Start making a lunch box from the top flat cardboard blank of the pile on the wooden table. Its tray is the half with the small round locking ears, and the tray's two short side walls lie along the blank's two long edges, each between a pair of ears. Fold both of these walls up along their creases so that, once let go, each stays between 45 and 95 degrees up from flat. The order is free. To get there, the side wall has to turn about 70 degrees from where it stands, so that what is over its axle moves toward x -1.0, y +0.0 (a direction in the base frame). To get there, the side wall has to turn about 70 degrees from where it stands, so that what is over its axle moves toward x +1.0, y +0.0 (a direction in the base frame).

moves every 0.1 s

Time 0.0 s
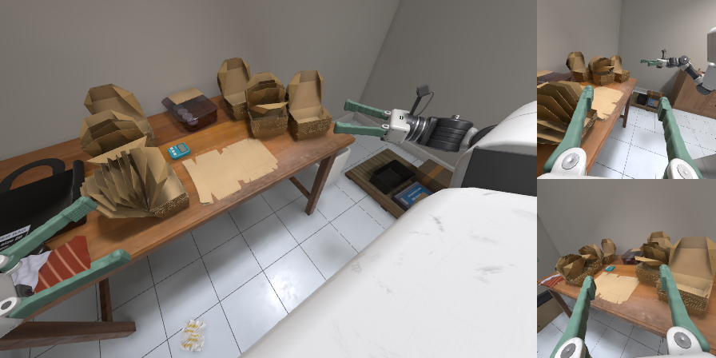C552 R553578371411507544545503589124e635605271 L431575282565507576576504435124e388610163 E466552

hold
R500498500 L500498500
R500494500e506490498 L500494500e496490496
R500489500e510481496 L500489500e493481493
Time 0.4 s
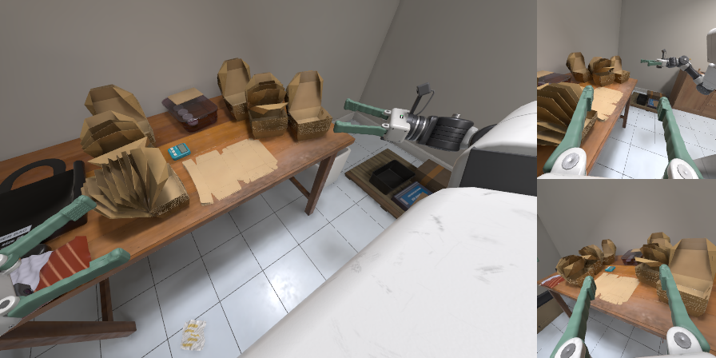C552 R552577371411507544545503589124e636605271 L431574283565507576575504435124e387610162 E466552

R500484499e510476496 L500484499e494476493
R500480500e509474497 L500480499e494474494
R500476500e509473499 L500476500e493472496
R500475500e508474500 L500475501e493473497
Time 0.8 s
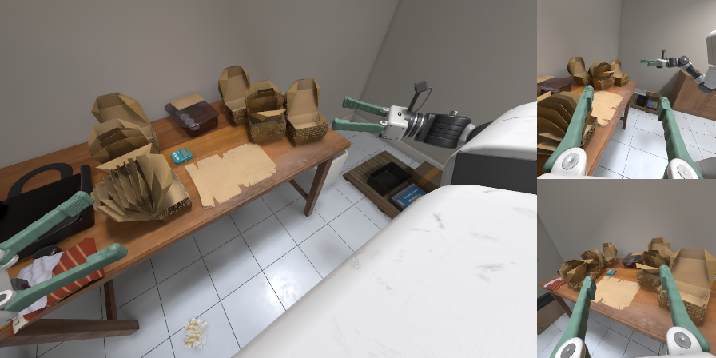C552 R551576373411507544545503589124e639601272 L430573284565507576575504435124e383606162 E466552

R500476500e506476500 L500476500501500500500e495475498
R500480500501500500500e504478499 L500480500e498477497
R500479500e504478499 L500480500e497477498
R500479501e504479500 L500480500e497477498
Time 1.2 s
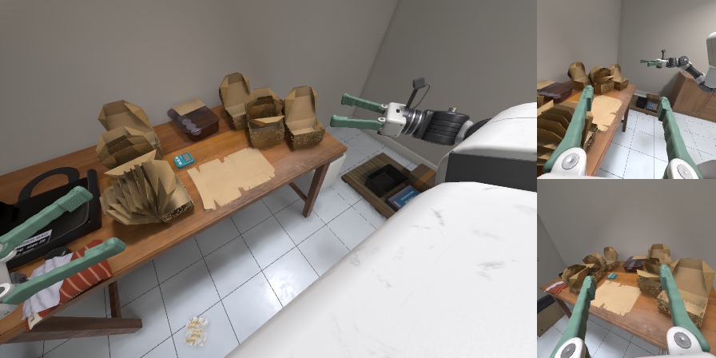C552 R550575375411507545545502589124e640600274 L429572286565507575575505434124e379604162 E466552

R500481500e503480500 L499481500e498478498
R500481500e503479499 L499480500e498478499
R500481500e503479499 L500480500e499478499
R500480500e503479500 L501480500e498477498
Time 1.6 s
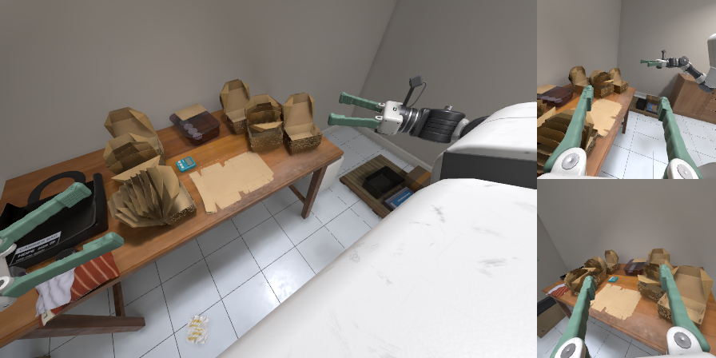C552 R549575377411507545545502589124e640599276 L428572288565507576575504435124e377603164 E466552

R500480500500500501500e503479499 L500481500e498477498
R500480500e503479499 L500480500e499477498
R500480500e502478500 L500480500e499476498
R500480500e503478500 L500480500500500501500e499476497
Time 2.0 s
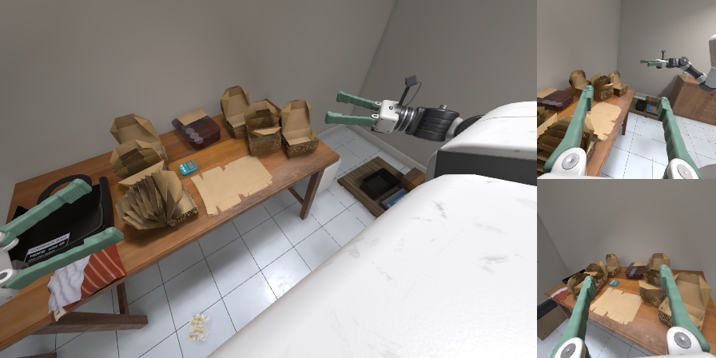C552 R547575379411506545545503589124e640599278 L426572290565507576575505435124e375602165 E466552

R500481500e503478500 L500481500e500476497
R500480500e503477500 L500480500e500475496
R500480500e504476500 L500480500e500474496
R500481500e504475499 L500480500e500473495
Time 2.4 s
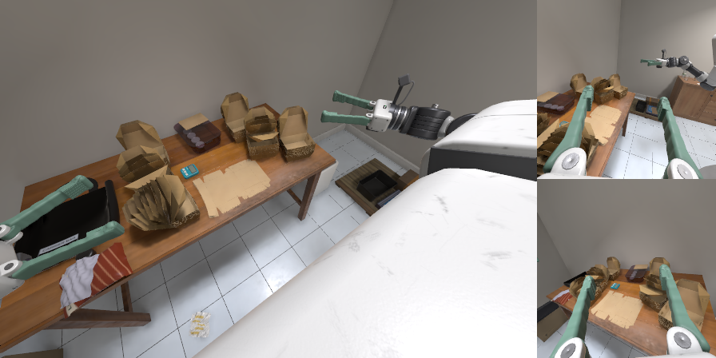C552 R545577382411506544545503589124e639599281 L424573294565507576575505435124e373601167 E466552

R500483500e504475498 L500483500e501473494
R501488500e504477497 L500489500e503475493
R500495500499500499500e504483498 L500495500499500499500e501483494
R500500500e504491500 L500499500e499491496
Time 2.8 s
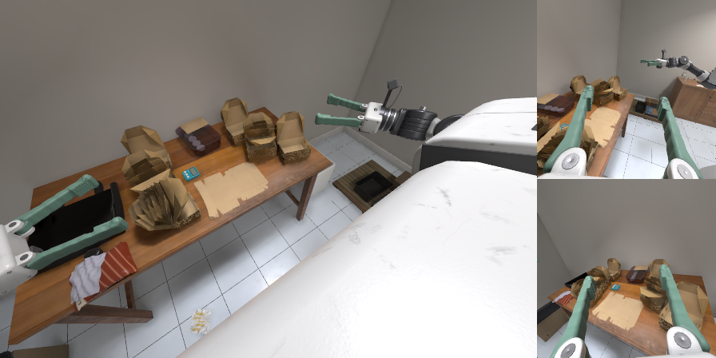C552 R543581386411507544545503589124e639598284 L422578297565507575575504434124e371599168 E466552

L500501500
hold
R500498500 L500498500
hold
R498499500500500500460
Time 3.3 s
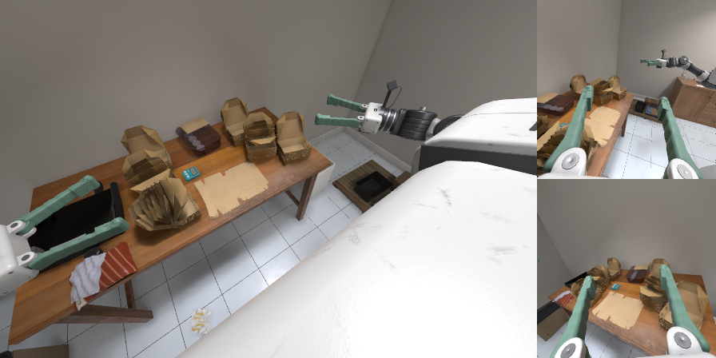C552 R543581386411507544545503589124e639597284 L422578297565507575575504434124e371599168 E466552

R488502500499501498460
R476506501498503497460
R463510501496504495460
R454514501495504494460
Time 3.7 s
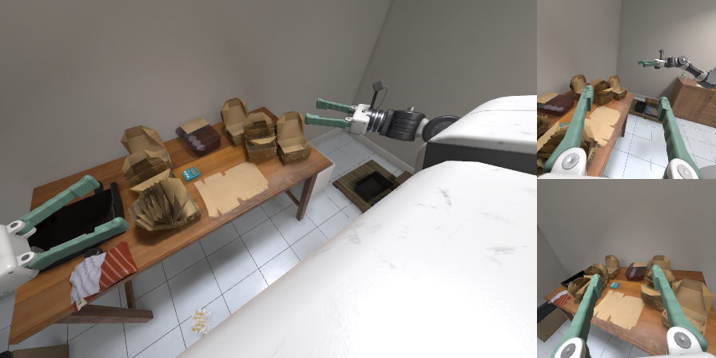C552 R533584386413513547548504588089e637598288 L422578297565507575575504434124e370599168 E466552

R450514501495505494464
R450514501495505493500
R451513501495505493500
R452514500495505494500e471506539
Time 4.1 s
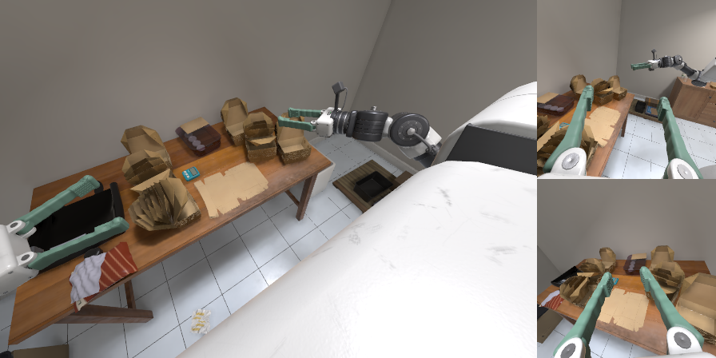C552 R511591387418525552555506583053e630599304 L422578297565507576575504434124e370599168 E466552

R453514500495505494500e465510537
R454515500495504494500e460510536
R454515501495504494500e453511534
R452517500495505493500e446512532
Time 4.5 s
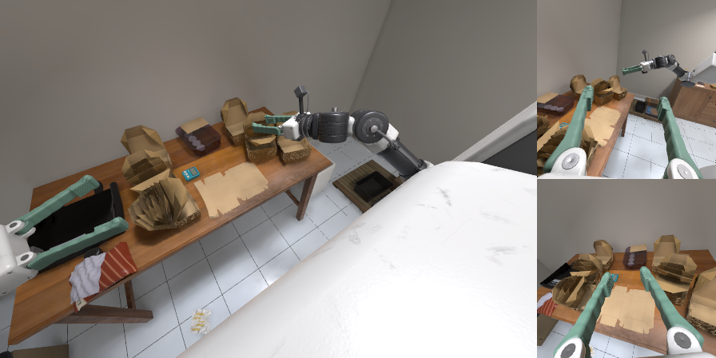C552 R490597387425536555561507579053e612604319 L422578297565507576575504435124e370599168 E466552

R451517499495505493500e441511528
R451518499495504493500e440510522
R452520498495504493500e440509516
R453521497495505493500e441508510
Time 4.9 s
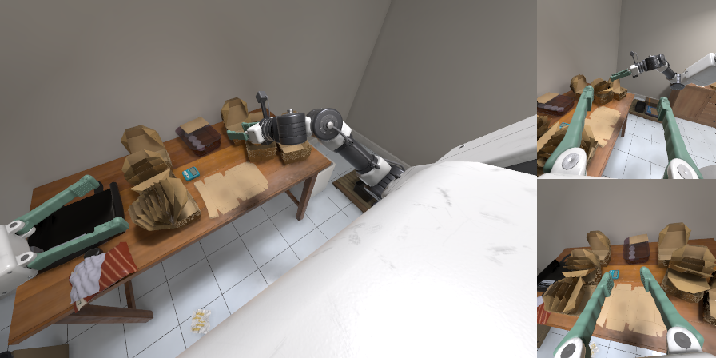C552 R469606386433548557567505574053e585609328 L422578297565507576575504435124e371599168 E466552

R455524496495505494500
R457527495495505494500
R461532493495504494500
R465536492495504494500
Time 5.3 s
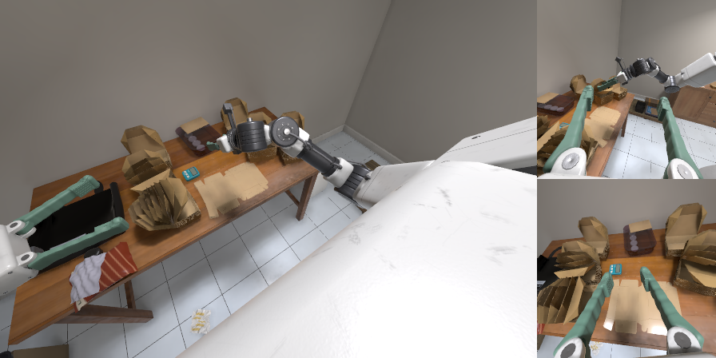C552 R449618384443558558573504568053e565611330 L422578297565507576575504435124e371599168 E466552

R471541490496504495500
R476544488497504496500
R482547487497503496500
R485548485497503497500
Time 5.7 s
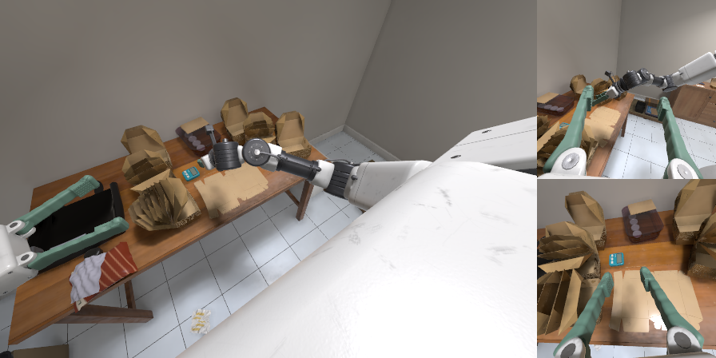C552 R438637379451566558577501564053e556608332 L422578297565507576575504434124e371599168 E466552

R488549484497502497500
R490549484497502497500
R492543486498502498500e488505493
R494534488498501498500
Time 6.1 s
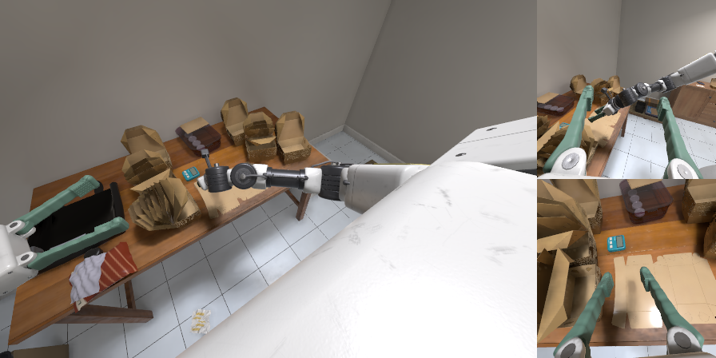C552 R433658372456570557579500561053e550608331 L422578297565507575575504434124e371599168 E466552

R496526492
R496518494499501499500
R498511496
hold
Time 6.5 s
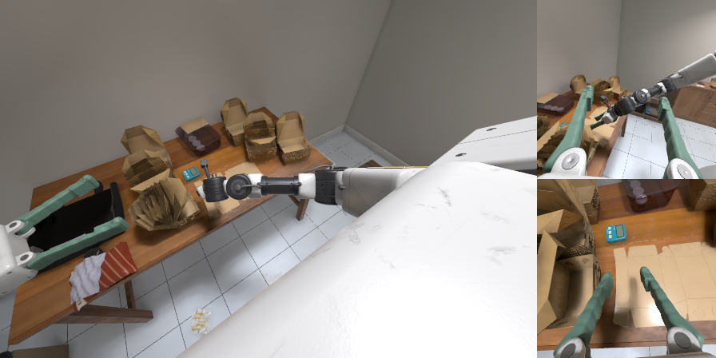C552 R431667369459571556580500560053e547609329 L422578297565507575575504434124e371599168 E466552

hold
hold
R498507498
R495515495
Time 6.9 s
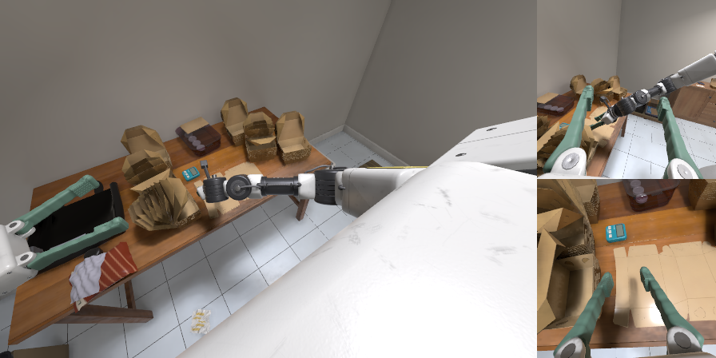C552 R431668369458572556580500560053e546609328 L422578297565507575575504434124e370599168 E466552

R492521492
R492526492
R494530493500499500500
R496530496
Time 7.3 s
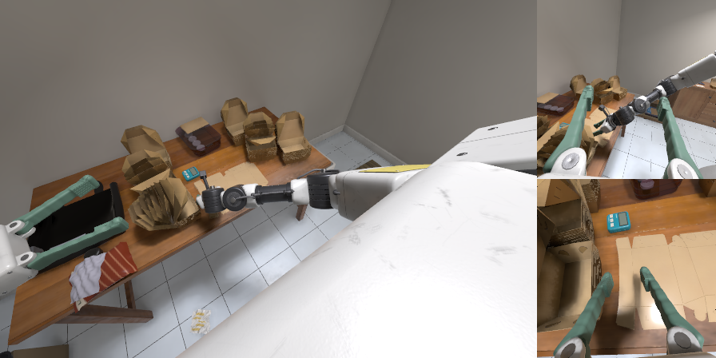C552 R428679366458572556580500560053e541610326 L422578297565507575575504434124e371599168 E466552

R498525498
R499518499
R501513500
R500509500
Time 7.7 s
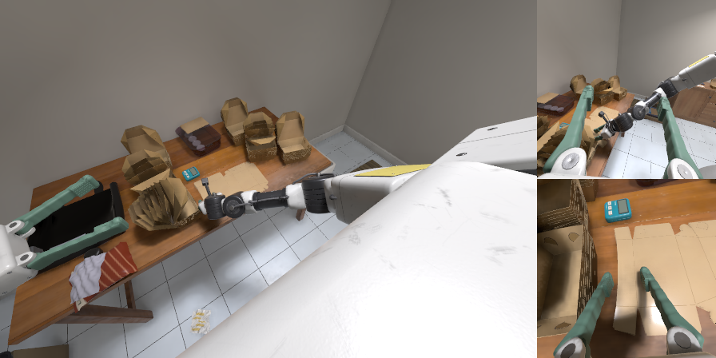C552 R427688365458572556580500560053e538611323 L422578297565507575575504434124e371599168 E466552

R500507499
R500505499
hold
hold
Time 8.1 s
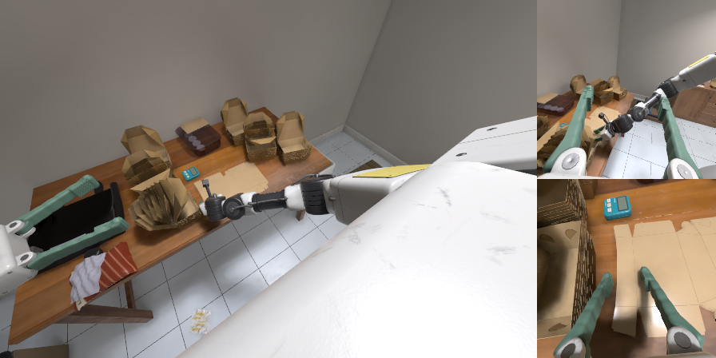C552 R427690365458571556580499560053e538611323 L422578297565507575575504434124e370599168 E466552

hold
R502503502500500500476
R504503504
hold
R502504502498500501500
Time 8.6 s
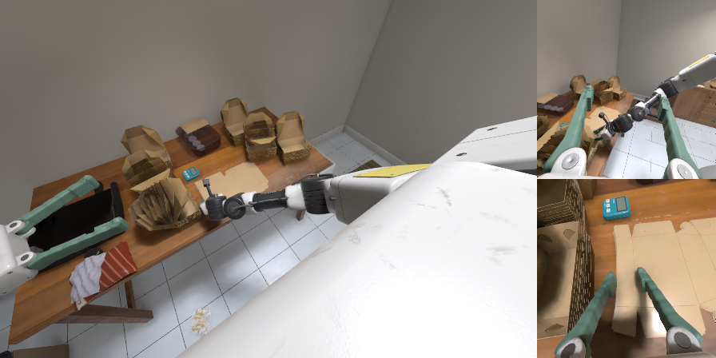C552 R428690366458571556580499560034e538611324 L422578297565507575575504434124e370599168 E466552

R501503501496500505500
R502501502494500510500
R503500502491500514500
R503500502489500516500e526509497
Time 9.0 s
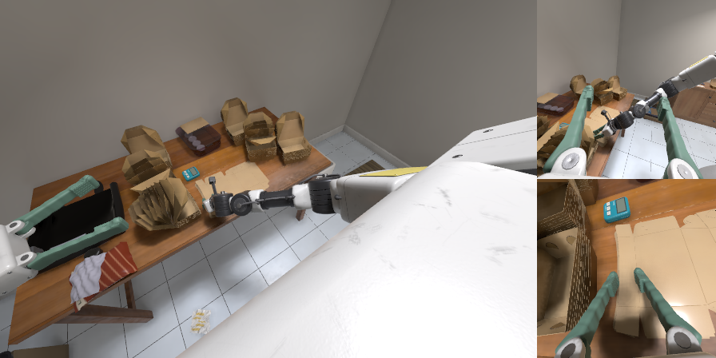C552 R428689366448570550579515560030e545613324 L422578297565507575575504434124e370599168 E466552

R503500502489500516500
R503500502490500515500
R503500502492500513500
R503501501493501510500
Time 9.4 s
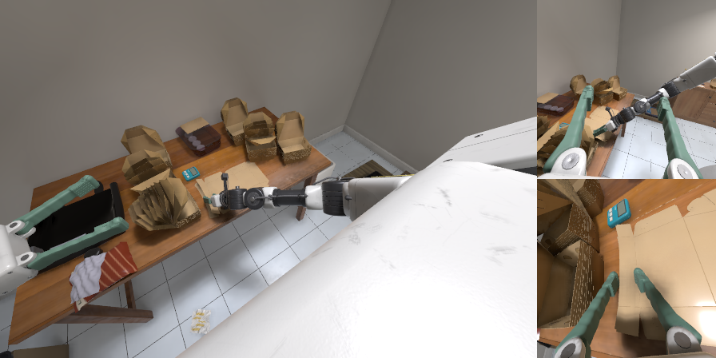C552 R429688367433562540572541556030e554616323 L422578297565507575575504434124e370599168 E466552

R502502501496501505500
hold
hold
R501499500502500497510
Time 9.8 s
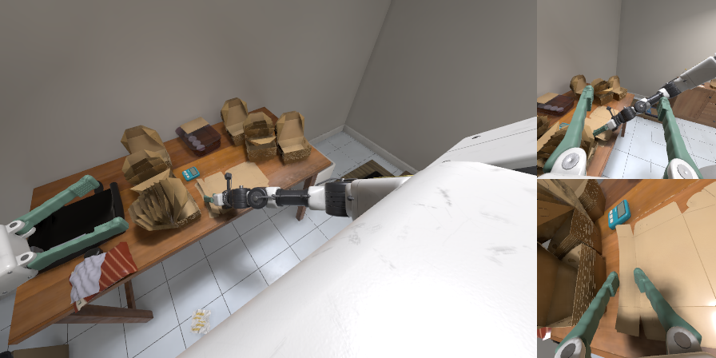C552 R429687367430560538570547554030e555616323 L422578297565507575575504434124e370599168 E466552

R500496500504500493500
R499496499507501488500
R497499498509502484500
R497503498511503481500
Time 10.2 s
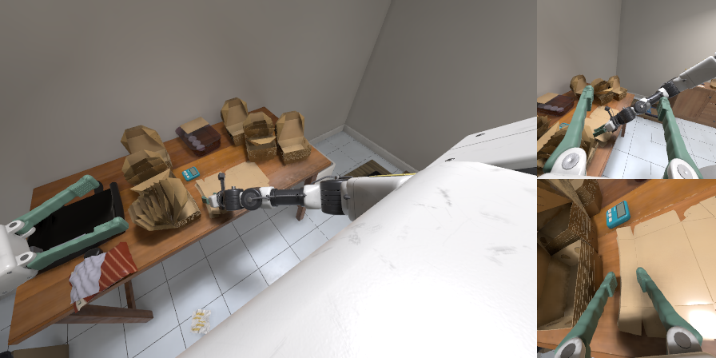C552 R429687366441567545577529557040e550615323 L422578297565507575575504434124e370599168 E466552

R499504499512504480500
R500503500512504481500
R501501501511503481500
R502500501509503484500
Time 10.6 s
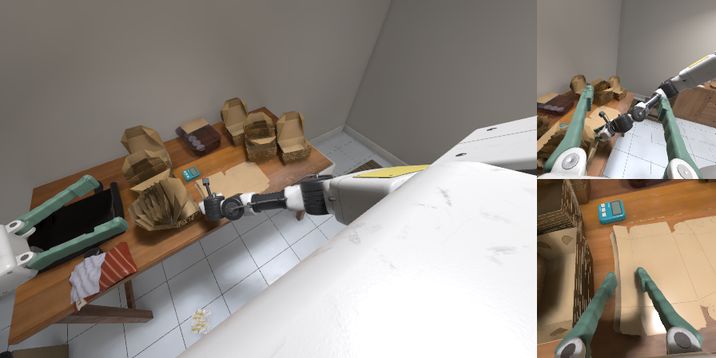C552 R429688366464571560583495555040e536611322 L422578297565507575575504434124e370599168 E466552

R503500501507502489500
R503500501504501494500
R501500501
hold
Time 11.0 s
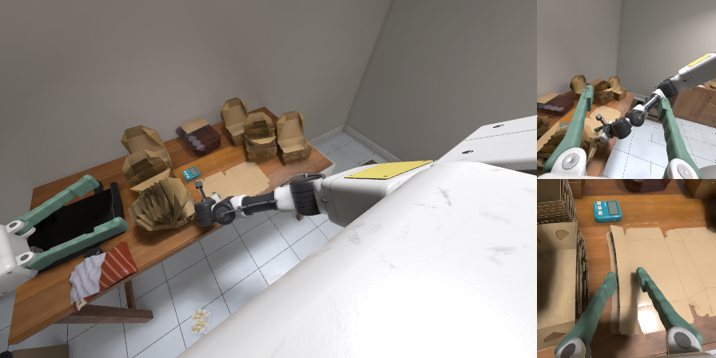C552 R430688367473570566583482553040e530609321 L422578297565507575575504434124e371599168 E466552

hold
hold
hold
R499502500500500500460
R498504501
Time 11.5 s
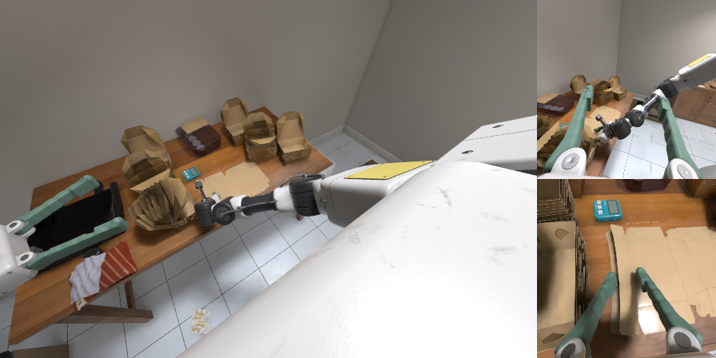C552 R429688367473570566583482553034e529609321 L422578297565507575575504434124e370599168 E466552

R498503501
hold
R503496502
R507494503
